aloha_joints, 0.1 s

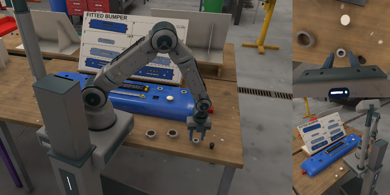R joints 69 43 2 112 -3 25 -89, 245 -434 34, 0 0 -100, 41 -91 0, 46. Torso joints 578. Base. Camera -656 -560 890, 75 33 -57, 41 -91 0
[1.198, 0.749, 0.037, 1.947, -0.049, 0.444, -1.549, 0.42, 0.578, 0.000, 0.000, 0.000]

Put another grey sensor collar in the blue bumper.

[1.199, 0.772, 0.036, 1.944, -0.051, 0.423, -1.549, 0.42, 0.578, 0.000, 0.000, 0.000]
